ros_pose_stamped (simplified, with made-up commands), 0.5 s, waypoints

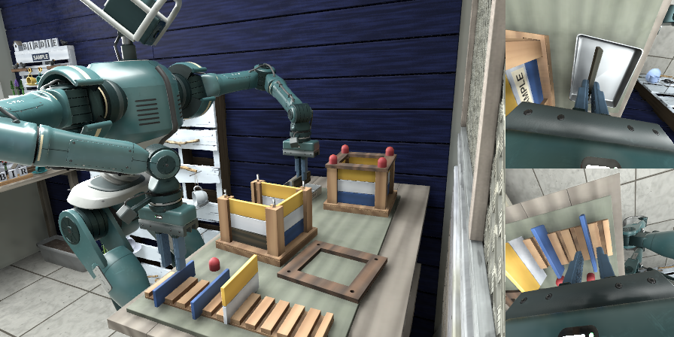R 346 -270 81, 0 0 -100, -100 0 0, 26. L 394 329 90, 0 1 -100, -99 10 0, 7. Base. Camera 820 -773 451, -47 84 -27, 88 47 -6
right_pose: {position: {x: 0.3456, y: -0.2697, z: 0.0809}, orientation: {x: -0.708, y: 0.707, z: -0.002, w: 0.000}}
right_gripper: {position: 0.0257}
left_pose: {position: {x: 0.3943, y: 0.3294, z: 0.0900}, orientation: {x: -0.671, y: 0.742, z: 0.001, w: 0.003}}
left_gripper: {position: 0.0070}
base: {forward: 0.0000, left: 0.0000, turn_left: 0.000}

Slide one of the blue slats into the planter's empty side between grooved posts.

right_pose: {position: {x: 0.3454, y: -0.2694, z: 0.0646}, orientation: {x: -0.708, y: 0.707, z: -0.002, w: 0.000}}
left_pose: {position: {x: 0.3963, y: 0.3298, z: 0.0732}, orientation: {x: -0.674, y: 0.738, z: 0.001, w: 0.003}}
left_gripper: {position: 0.0000}
base: {forward: 0.0001, left: 0.0000, turn_left: 0.000}
